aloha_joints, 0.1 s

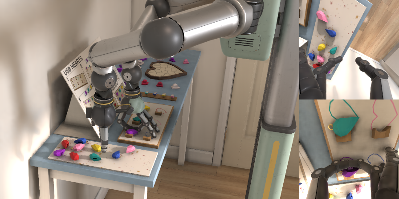R joints 72 -3 -110 77 -65 -8 -10, 413 88 815, -8 6 -100, -100 1 8, 0, tips 0 -8 127, 23 91 138, 0 4 129, -23 88 140. L joints 94 65 -119 110 -62 -6 65, 446 360 918, 2 -4 -100, -39 92 -5, 33, tips 0 26 145, 23 -102 129, 0 -25 146, -23 -103 129. Torso joints 837. Base. Camera 75 1500 1669, 17 -88 -44, -97 -22 5
[1.645, 1.140, -2.083, 1.915, -1.090, -0.099, 1.139, 0.26, 0.000, 0.026, 0.145, 0.023, -0.102, 0.129, 0.000, -0.025, 0.146, -0.023, -0.103, 0.129, 1.259, -0.053, -1.922, 1.342, -1.126, -0.147, -0.166, 0.00, 0.000, -0.008, 0.127, 0.023, 0.091, 0.138, 0.000, 0.004, 0.129, -0.023, 0.088, 0.140, 0.837, 0.000, 0.000, 0.000]

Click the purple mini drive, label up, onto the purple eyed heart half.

[1.644, 1.142, -2.083, 1.913, -1.089, -0.098, 1.135, 0.26, 0.000, 0.026, 0.145, 0.023, -0.102, 0.130, 0.000, -0.023, 0.146, -0.023, -0.103, 0.129, 1.257, -0.072, -1.919, 1.331, -1.121, -0.149, -0.161, 0.00, 0.000, 0.009, 0.115, 0.023, 0.084, 0.142, 0.000, -0.022, 0.107, -0.023, 0.082, 0.143, 0.837, 0.000, 0.000, 0.000]
